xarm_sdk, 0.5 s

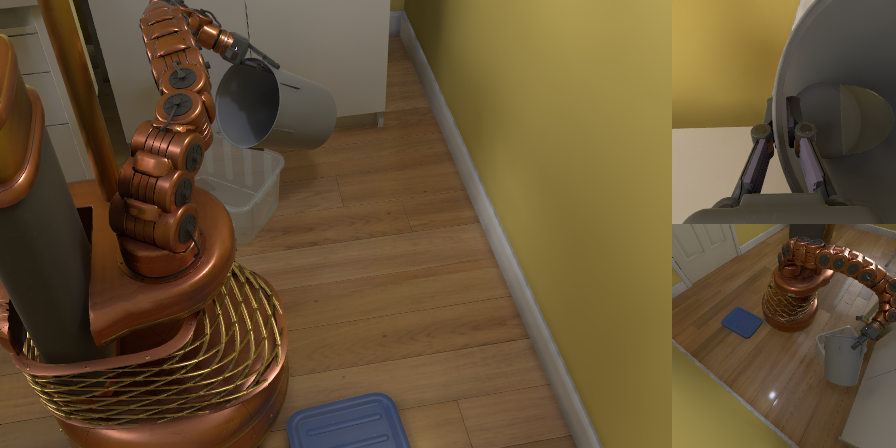R 352 611 480, 84 -24 -49, -55 -35 -76, 5. Camera 222 -1070 1674, 12 67 -73, 98 -18 -1
arm.set_servo_cartesian([352.3, 611.2, 479.6, -122.7, -25.1, -91.1])
arm.set_gripper_position(42)

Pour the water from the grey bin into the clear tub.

arm.set_servo_cartesian([349.5, 611.7, 479.6, -121.6, -24.2, -91.6])
arm.set_gripper_position(0)
